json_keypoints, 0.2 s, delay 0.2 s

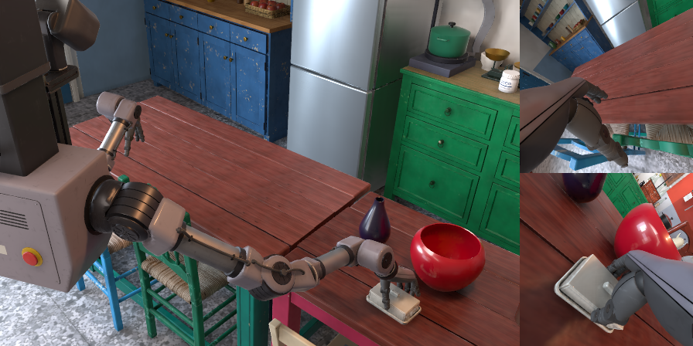R 438 -778 813, -14 -18 -97, 88 -47 -4, 69, tips 15 9 125, 25 93 127, 5 91 125, -15 91 122, -37 88 109. L 690 174 1022, -3 2 -100, -99 -11 3, 96, tips 15 12 123, 26 -105 124, 5 -106 125, -16 -106 122, -40 -102 103. Base. Camera -720 -714 1898, 82 24 -52, 29 -96 1
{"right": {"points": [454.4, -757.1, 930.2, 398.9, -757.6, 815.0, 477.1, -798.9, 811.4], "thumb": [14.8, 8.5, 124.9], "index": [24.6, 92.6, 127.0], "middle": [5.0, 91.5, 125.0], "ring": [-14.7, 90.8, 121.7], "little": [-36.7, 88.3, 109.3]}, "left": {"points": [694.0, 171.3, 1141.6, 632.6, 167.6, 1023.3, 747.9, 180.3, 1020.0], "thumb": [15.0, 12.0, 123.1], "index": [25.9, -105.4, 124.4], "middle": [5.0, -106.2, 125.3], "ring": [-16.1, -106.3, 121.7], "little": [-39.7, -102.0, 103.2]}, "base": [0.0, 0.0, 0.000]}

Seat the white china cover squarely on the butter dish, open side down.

{"right": {"points": [454.1, -757.6, 928.1, 404.1, -761.1, 812.7, 470.8, -796.5, 809.6], "thumb": [15.5, 12.4, 124.9], "index": [24.6, 91.6, 127.5], "middle": [5.0, 90.5, 125.5], "ring": [-14.7, 90.7, 121.7], "little": [-37.7, 90.0, 108.3]}, "left": {"points": [694.1, 171.1, 1141.7, 632.8, 167.3, 1023.4, 748.0, 180.0, 1020.1]}, "base": [-0.1, 0.0, 0.000]}
